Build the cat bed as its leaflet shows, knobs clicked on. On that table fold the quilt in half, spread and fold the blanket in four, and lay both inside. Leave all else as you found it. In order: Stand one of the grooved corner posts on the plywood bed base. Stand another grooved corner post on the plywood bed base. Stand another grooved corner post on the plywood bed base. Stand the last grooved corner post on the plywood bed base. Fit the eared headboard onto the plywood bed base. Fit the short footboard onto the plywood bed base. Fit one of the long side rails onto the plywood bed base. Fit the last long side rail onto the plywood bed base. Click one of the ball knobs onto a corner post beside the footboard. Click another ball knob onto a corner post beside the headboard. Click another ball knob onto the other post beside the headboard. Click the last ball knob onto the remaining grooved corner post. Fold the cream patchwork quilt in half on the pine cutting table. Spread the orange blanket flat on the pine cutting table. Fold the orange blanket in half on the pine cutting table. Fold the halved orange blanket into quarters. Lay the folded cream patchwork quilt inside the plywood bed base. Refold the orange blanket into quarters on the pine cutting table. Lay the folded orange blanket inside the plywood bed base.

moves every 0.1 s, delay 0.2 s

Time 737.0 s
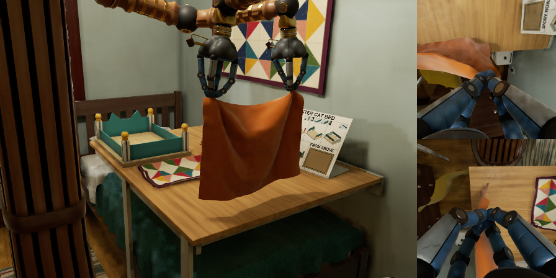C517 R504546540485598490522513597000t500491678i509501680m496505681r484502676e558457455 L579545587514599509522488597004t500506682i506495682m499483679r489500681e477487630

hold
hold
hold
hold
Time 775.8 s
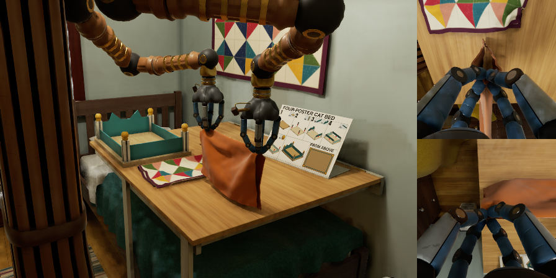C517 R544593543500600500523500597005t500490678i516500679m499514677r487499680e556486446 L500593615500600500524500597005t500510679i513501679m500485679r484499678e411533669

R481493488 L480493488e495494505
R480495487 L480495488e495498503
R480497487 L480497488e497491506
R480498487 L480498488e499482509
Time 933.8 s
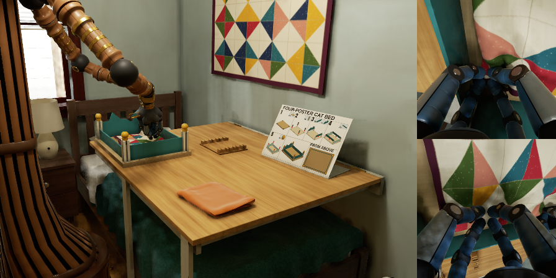C517 R422634720499594534525467591014t500483679i516500679m500516679r484500679e418539595 L414646782510598518476520405012t500516679i516500679m500484679r483500679e311547793

R463498503502499507500 Lt500507502
R464499509502499506500
R467500518502499504500
R471501526
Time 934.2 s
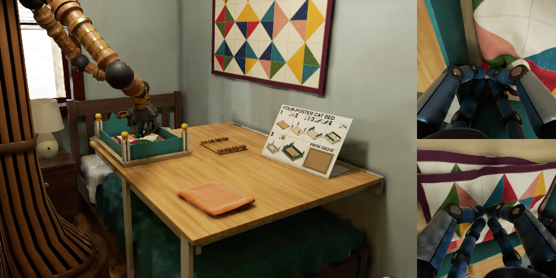C517 R405633720489592538527466590013t500483679i516500679m500516679r484500679e414541594 L414647782510598518476520405013t500516679i516500679m500484679r483500679e311546793

R475502530 Lt500506503
R476502531
R477502532
R478502531
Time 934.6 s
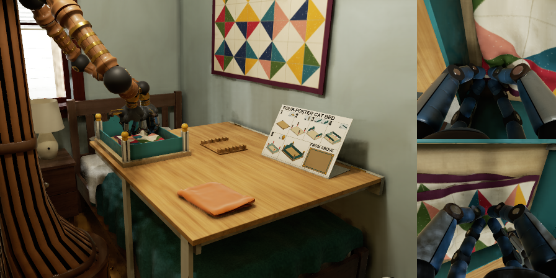C517 R393633732486591539527466590013t500483679i516500679m500516679r484500679e411548605 L414647782510598518476520405013t500517679i516500679m500484679r484500679e311546793

R478502531
R478503531
R479506532
R483511531 Lr495499503
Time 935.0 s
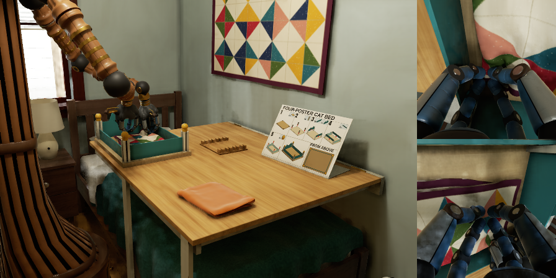C517 R384634747486591539528466590013t500483679i516500679m500516679r484500679e406554619 L414647782510598518477520405013t500517679i516500679m500484679r484500679e311546793

R490517525
R497520519e495502522 Lt500505503
R500517513 Lr494499503
R501513508
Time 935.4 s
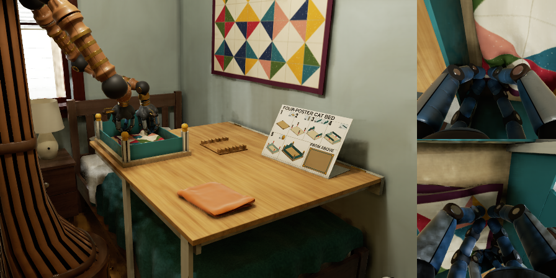C517 R378639759486591538528467590013t500483679i516500679m500516679r484500679e401557632 L414647782510598518477520405013t500517679i516500679m500484679r484500679e311546793

R501507503 Lt500505503
hold
hold
hold
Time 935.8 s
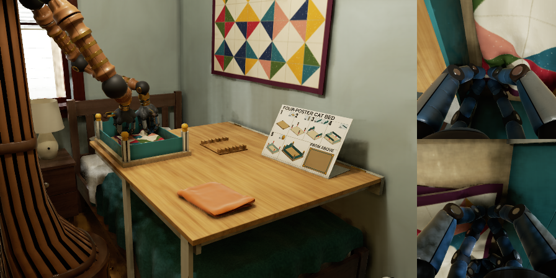C517 R378644763486591539527466590013t500483679i516500679m500516679r484500679e400557635 L414647782510598518477520405013t500516679i516500679m500484679r484500679e311546793

hold
hold
R500503500 Lr494499502
R500506500
R500507499
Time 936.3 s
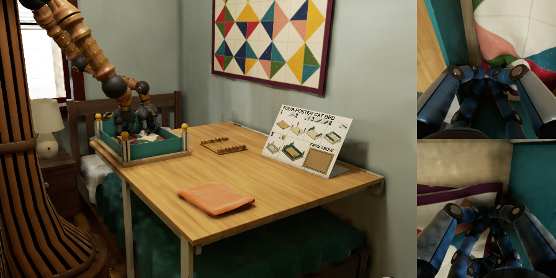C517 R379644763486591539527466590013t500483679i516500679m500516679r484500679e400557635 L414647782511598518477520405012t500516679i516500679m500484679r484500679e311546793

R500506499
hold
Lt500505502
hold
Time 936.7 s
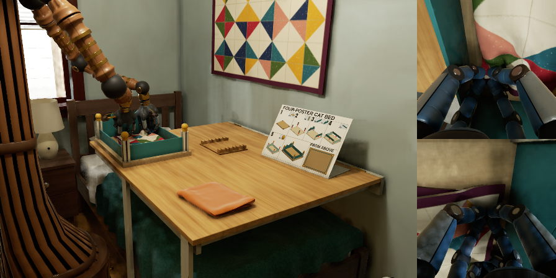C517 R379646763486591539528466590012t500485679i516500679m500516679r484501679e399557635 L414647782511598518477520405012t500516679i516500679m500484679r484500679e311546793

Rr499499500
R499502499
R498502497
R496502495r499499500
R495502494t500498501
R494502494t500497501 Lr494500503
R494502494
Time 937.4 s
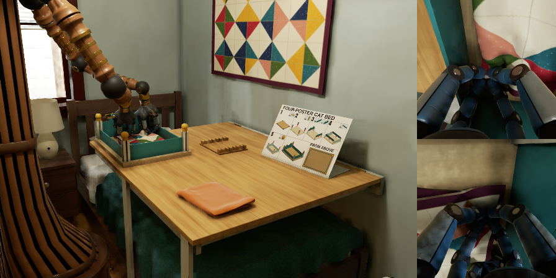C517 R378646762486591539528465590011t500485678i516500679m500516679r484500679e399558633 L414647782510598518477520405012t500516679i516500679m500484679r484500679e311546793

R494502494
R494502494t500497502 Lr495500503
R494502494t500496502
R494502493
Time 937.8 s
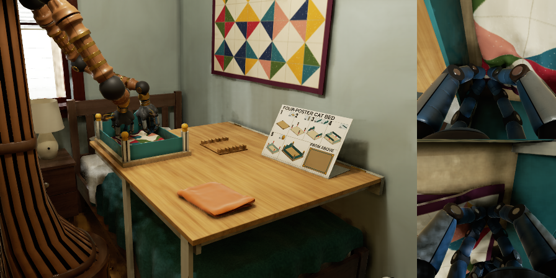C517 R376646759487591539528465590012t500485678i516500679m500516679r483500679e398558631 L414647782510598518477520405012t500516679i516500679m500484679r484500679e311546793

R493502493r500498500
R494502493t500496502
R494502494 Lr494500503
R494502494t500495503
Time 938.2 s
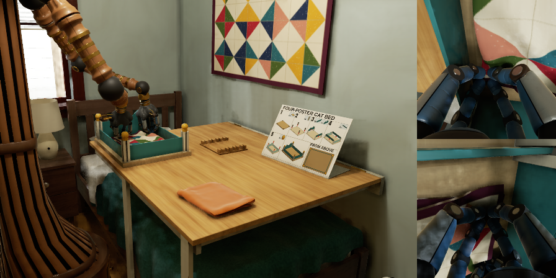C517 R374646757487591539527465590012t500485678i516500679m500516679r483500679e397559629 L414647782510598518476520405012t500516679i516500679m500484679r484500679e311546793

R494502494
R494502493
R494502493
hold
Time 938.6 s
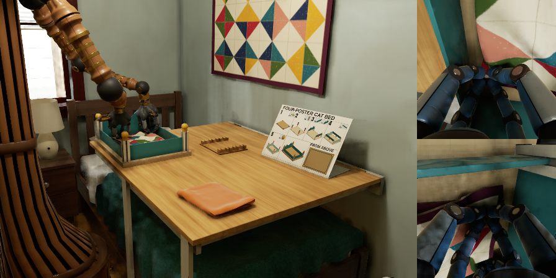C517 R372646755487591539528465590012t500484679i516500679m500516679r483500679e397559627 L414647782510598518476520405013t500516679i516500679m500484679r484500679e311546793

R497502498t500495502
Rr501499501
hold
hold
Rt500494503
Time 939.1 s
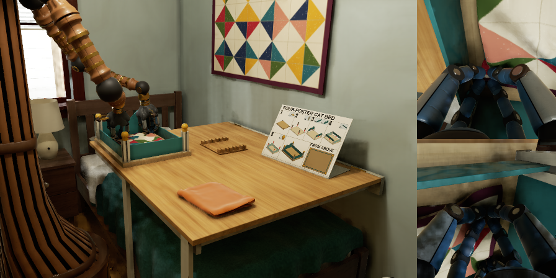C517 R371646754487591539528465590012t500484679i516500679m500516679r483500679e397559626 L414647782510598518476520405013t500516679i516500679m500484679r484500679e311546793

hold
Rr500499499 Lt500504502
R498500499t500495502 L499502500
R498495499 L498497499
R500489498 L499490498
R503482495r500501500 L500481496e500494507
R506478490499500500500t500502499 L502475494500499500500t500499500r501500499e502493509
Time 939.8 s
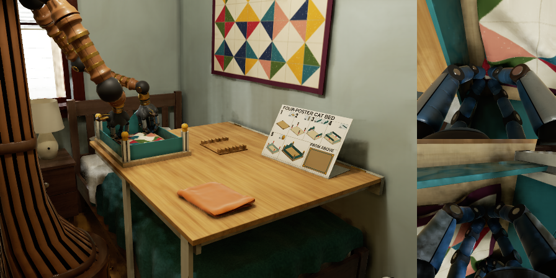C517 R371644754486591539527466590016t500480680i516500679m500516679r484499679e397559625 L414645782510598518476520405015t500518680i516500679m500484679r481500681e310546793

R511478482497499500500t500504498 L503477491498499500500t500497499r504500498e503494507
R517480476495499501500 L505481489496500500500t500497498r505500497e504495504
R519482473495499501500 L506483490496500499500e505495503
R520484472495498501500t500501500 L506484489497499499500r502500499
